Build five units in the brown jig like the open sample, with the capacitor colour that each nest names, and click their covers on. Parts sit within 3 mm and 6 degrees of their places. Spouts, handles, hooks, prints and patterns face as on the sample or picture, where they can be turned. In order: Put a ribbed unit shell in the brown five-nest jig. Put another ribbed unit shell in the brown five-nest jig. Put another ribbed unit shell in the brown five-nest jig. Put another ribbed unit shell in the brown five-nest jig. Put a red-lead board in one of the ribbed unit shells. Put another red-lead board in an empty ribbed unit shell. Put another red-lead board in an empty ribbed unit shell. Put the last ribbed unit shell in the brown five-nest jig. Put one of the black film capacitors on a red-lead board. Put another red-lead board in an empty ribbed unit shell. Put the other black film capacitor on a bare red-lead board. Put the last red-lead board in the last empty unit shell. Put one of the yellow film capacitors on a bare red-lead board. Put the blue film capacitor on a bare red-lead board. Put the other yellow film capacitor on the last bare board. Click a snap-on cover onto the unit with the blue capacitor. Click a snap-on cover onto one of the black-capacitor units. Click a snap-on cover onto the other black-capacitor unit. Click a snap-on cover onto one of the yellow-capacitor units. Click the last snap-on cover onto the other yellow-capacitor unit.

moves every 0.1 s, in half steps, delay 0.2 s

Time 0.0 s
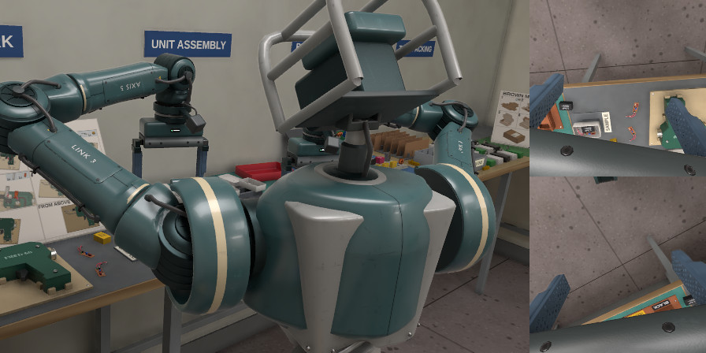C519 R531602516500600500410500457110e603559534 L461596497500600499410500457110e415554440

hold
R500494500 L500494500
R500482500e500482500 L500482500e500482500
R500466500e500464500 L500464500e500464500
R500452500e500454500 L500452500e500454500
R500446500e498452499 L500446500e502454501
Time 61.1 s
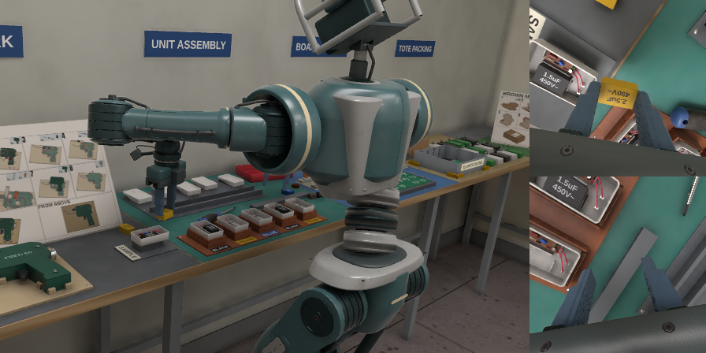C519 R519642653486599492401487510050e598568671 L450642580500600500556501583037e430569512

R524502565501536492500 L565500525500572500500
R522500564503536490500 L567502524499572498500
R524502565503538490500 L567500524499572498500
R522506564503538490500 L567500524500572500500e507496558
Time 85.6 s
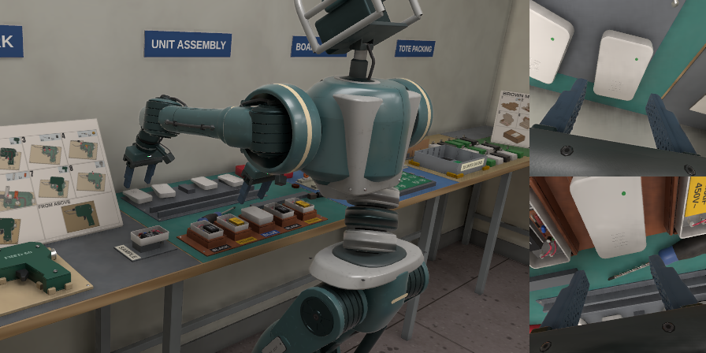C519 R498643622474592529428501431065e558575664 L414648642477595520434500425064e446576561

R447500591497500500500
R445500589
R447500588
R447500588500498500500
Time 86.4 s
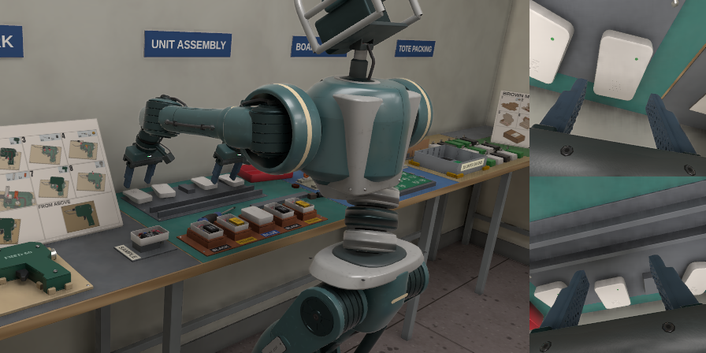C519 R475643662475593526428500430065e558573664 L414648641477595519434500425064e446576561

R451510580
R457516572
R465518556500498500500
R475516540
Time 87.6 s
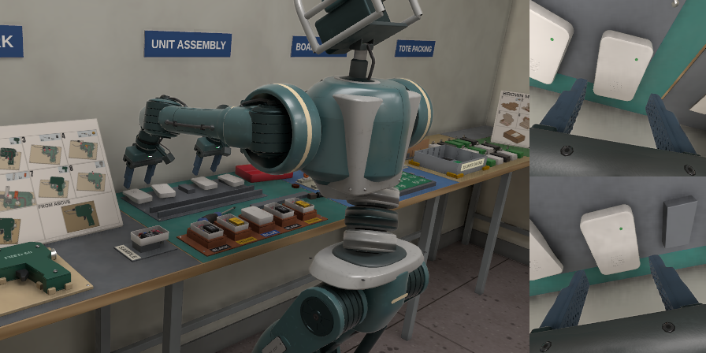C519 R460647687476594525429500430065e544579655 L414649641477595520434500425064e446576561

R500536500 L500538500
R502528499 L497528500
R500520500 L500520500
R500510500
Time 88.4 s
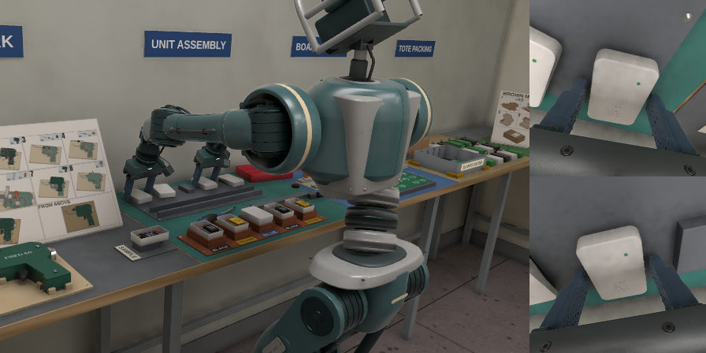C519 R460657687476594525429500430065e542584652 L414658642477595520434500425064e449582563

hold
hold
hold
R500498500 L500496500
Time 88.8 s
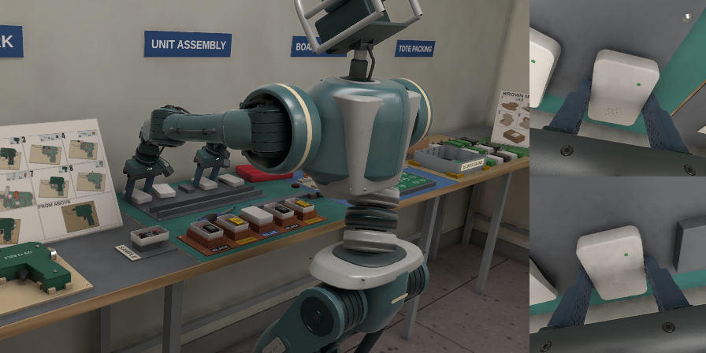C519 R460657687476594525429500430054e542584652 L414658642477595520434500425054e449582563

R500482500 L500482500
R502462499 L502462499
R513444490 L509442493
R524438476499502498500 L521432481500502500500
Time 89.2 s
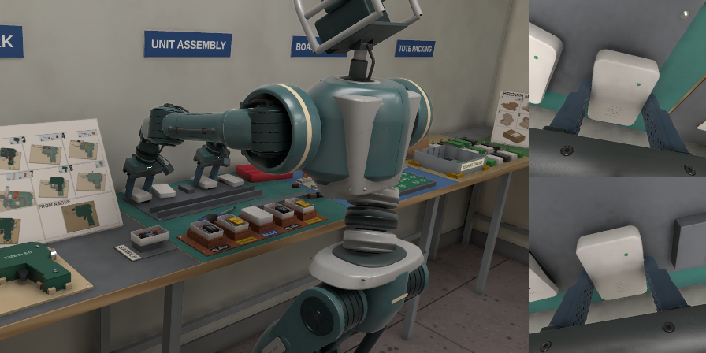C519 R460654687476594525429500430053e543584653 L414656641477595519434500425054e448581563

R547450456 L541444458500504500500
R564470436 L562464436
R577490426 L573484422e459460425
R579498422 L576496419499504498500
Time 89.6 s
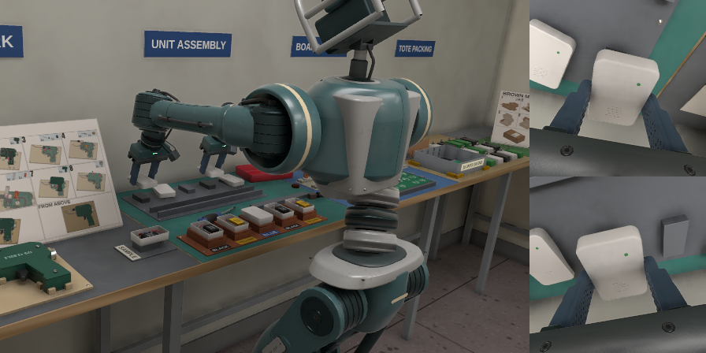C519 R469643679476594526428501430053e555574662 L422643633477595520433499426054e439570550

R579502422 L576502419
R578502421 L578504421499504498500
R579502422 L579504420
R579502422 L579502420
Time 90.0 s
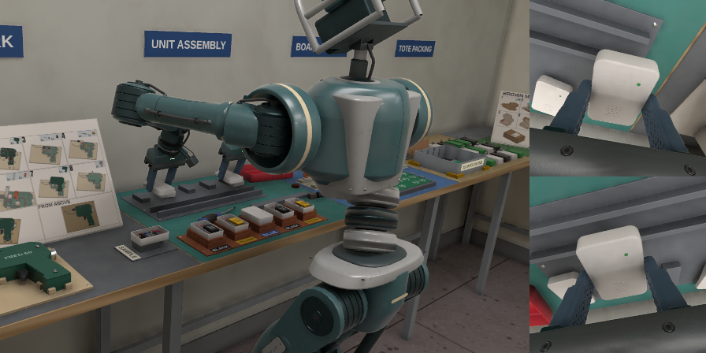C519 R485642662476594526428501430053e568572668 L438642616477595521431500427054e433565537

R577502424e535494508 L576502419499502498500
R577502424 L576504419499504498500
R577502424500502500500 L578504421500504500500
R577502424 L578504421e496500475
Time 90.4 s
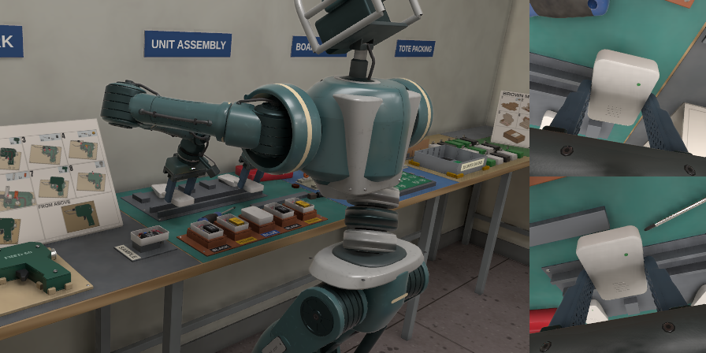C519 R501642646476594526428501430053e576571670 L454642600478595521430500429054e431564527

R569504430 L570504427499502498500
R560504440 L560506437499504498500
R547506453 L548508452
R536504464 L534506466500502500500
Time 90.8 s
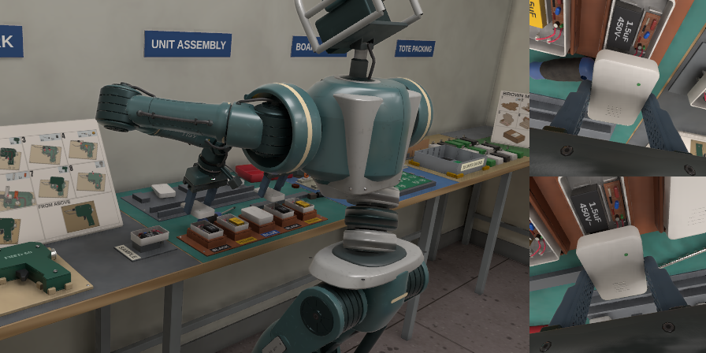C519 R516643632476593526428500431053e579573670 L469643584479595522428500430054e430565522

R519502480 L518504481
hold
hold
hold
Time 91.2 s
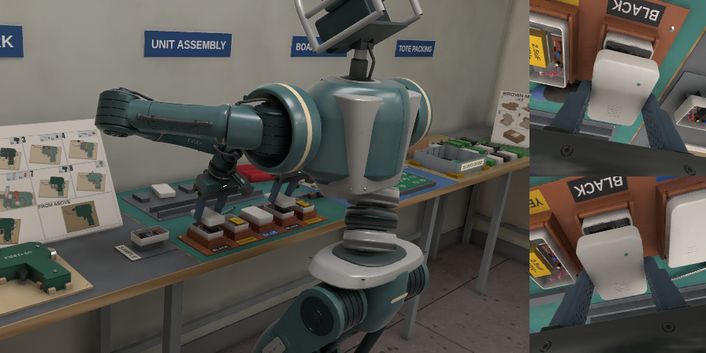C519 R521643627476593526428500431053e579575670 L473644579479595522428500431054e430567522

hold
R503510500495500504500 L503512500495502504500
R506520501493500508500 L506524501491502507500
R506524501492500509500 L506526501490500510500
R503520500492500509500 L500520500492498509500
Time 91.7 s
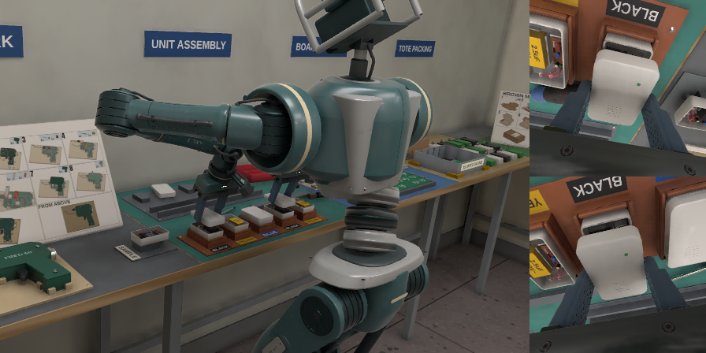C519 R521645627474594524427498431053e582576670 L474645579477595520427497431054e431568526

R500514500 L499514498
R500508500 L499508498498500501500
R494504499 L496504501
R490502500 L493502501
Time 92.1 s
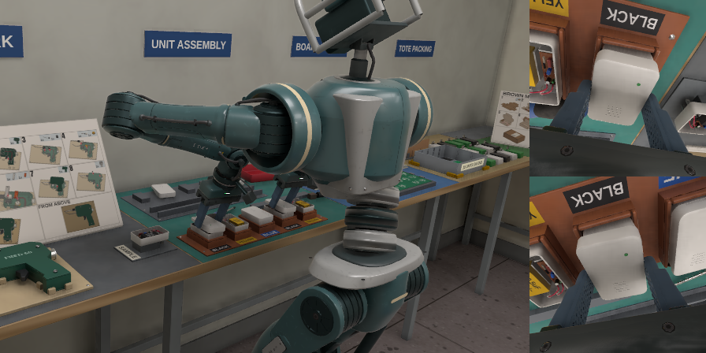C519 R522648627470593520428491431053e586578670 L474649579472595516428490431054e432570530

R492502499505500496500 L493502501505500496500
R494502499508500491500 L497502500508500491500
R497502500508500491500 L499504498510500490500
R497502500506500495500 L499504498507500492500
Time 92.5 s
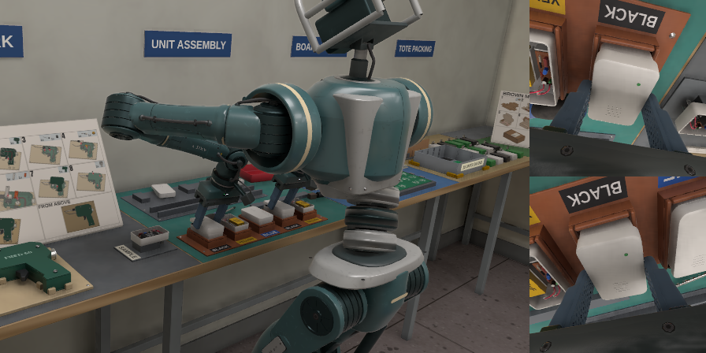C519 R521649627471593521428493431053e584578670 L473650580473595517428492431054e431570529

R500504500503500498500 L500504500
R500506500502500499500 L500504500502500499500
L500504500
hold
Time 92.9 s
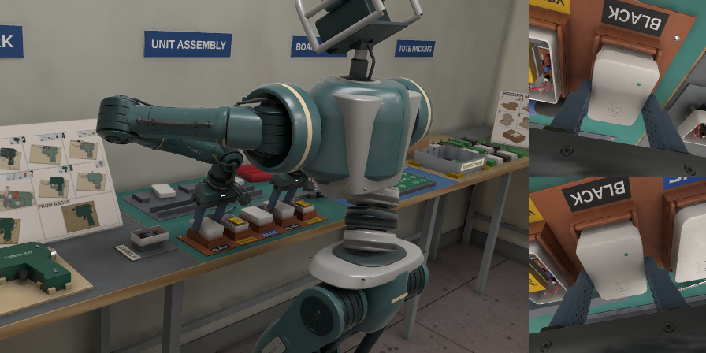C519 R520650627476594526428501431053e579579670 L473650580479595522428500431054e430571523

hold
R498506501 L500508500
R498514501 L500514503
R498518501 L498518501
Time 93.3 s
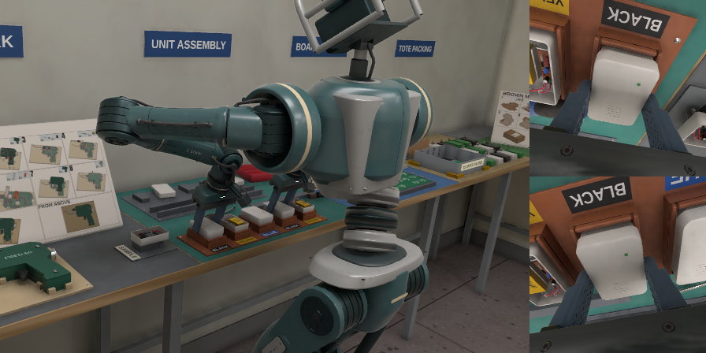C519 R520650627476594526428501431053e579579669 L473651580479595522428500431054e430571523

R497524502 L497524502
R495526504 L497526502
R495528504 L497528502
hold
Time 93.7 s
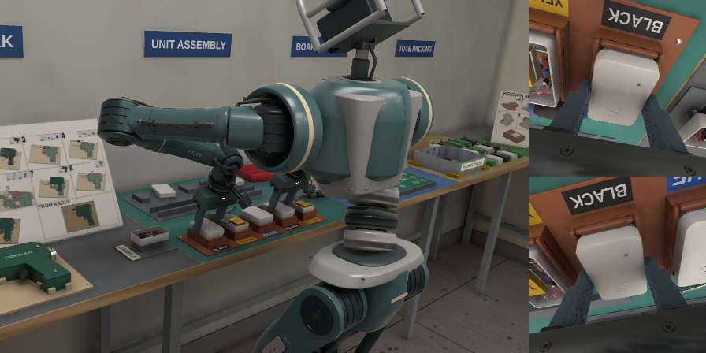C519 R521651627476593527428501431054e578580669 L473652580478595523428500431054e431572523

R497522502 L497522502
R498508501 L498508501
R500494500 L500496500
R502486499 L502488499
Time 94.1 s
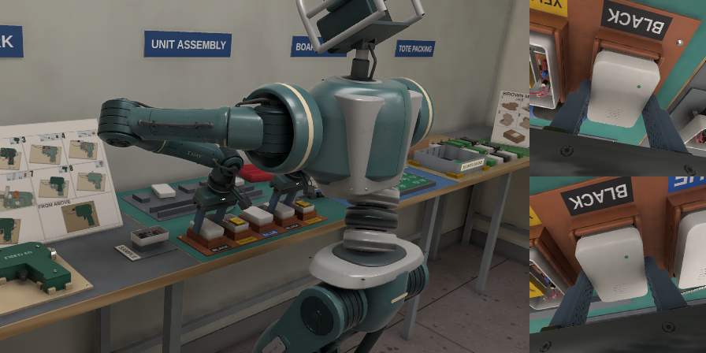C519 R521652627476593527428501431053e579580669 L473652580479595523428500431054e431572523

R502482499 L503482500
R502488499 L503486500
hold
hold
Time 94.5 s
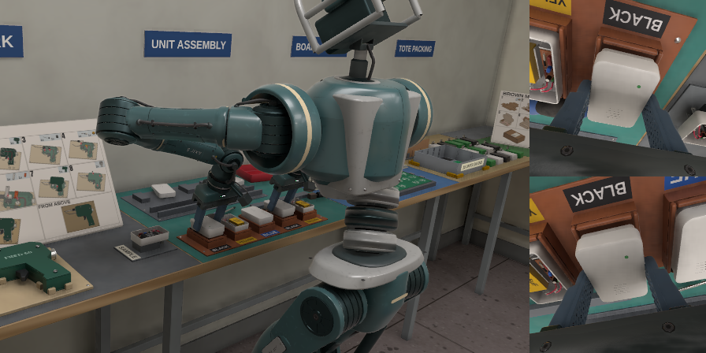C519 R521649627476594526428501431053e579578670 L473650580479595522428500431054e430571523

R500500500
L500502500
R500508500 L500508500
R500514500 L500514500
R500514500 L500514500501500502500
R500510500501500502510 L500510500501500502510
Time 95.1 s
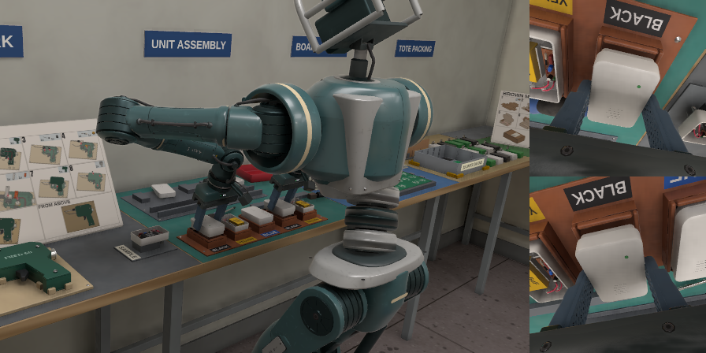C519 R521650627476594526428501431053e579579669 L473651580479595522428500431054e431572523

R500506500501500502509 L500504500500500500509
hold
hold
hold
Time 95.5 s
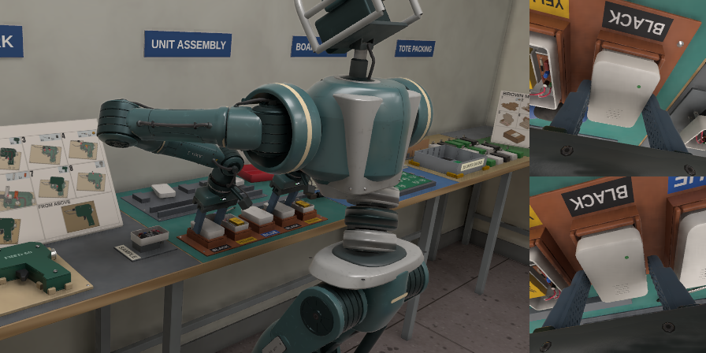C519 R521652627476593527428501431062e579580669 L474652580479595523427500431054e431573524

hold
R501494502 L500496500
R500472503 L500472500e500474503
R495450507499500498500e502462506 L497448505e499460498
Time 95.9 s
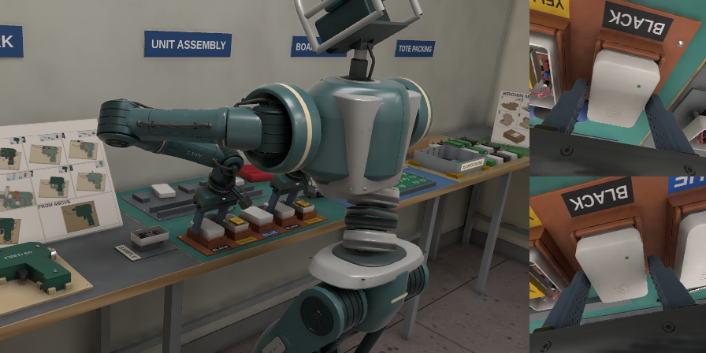C519 R521652627476593527428501431062e579580669 L473652580479595523428500431063e431573524

R482454529 L484452528500502500500
R469472558498498497503 L469468555500506500503
R461492577 L458486579501508502500
R454496584498498497500 L452494594502508503500
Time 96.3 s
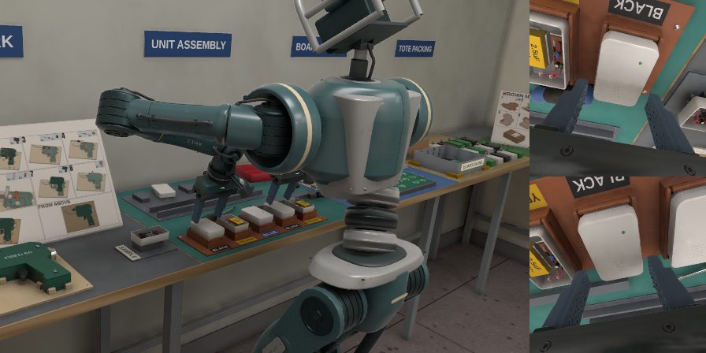C519 R518643631476594526428501431063e582573671 L471644584479595523427500432063e431565524

R453500586498498497500 L449498597504508502500
R453500588499498498500 L449498597504506502500
R454500587499498498500 L448500595504506502500
R454500587499496498500 L448500595501508502500
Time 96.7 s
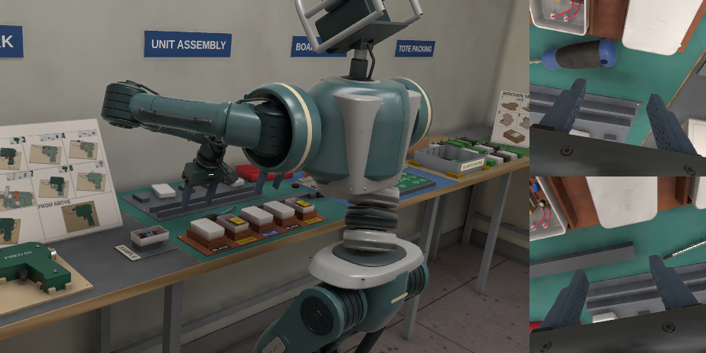C519 R509643649478595523429501430065e584570671 L461642603479594525423500436066e432564533

R453500586497496500500 L446500596501508502500
R453500586497498500500 L449498597504508502500
R453500586499498498500 L449498597505506503500
R454500587498498497500 L448500595504506502500
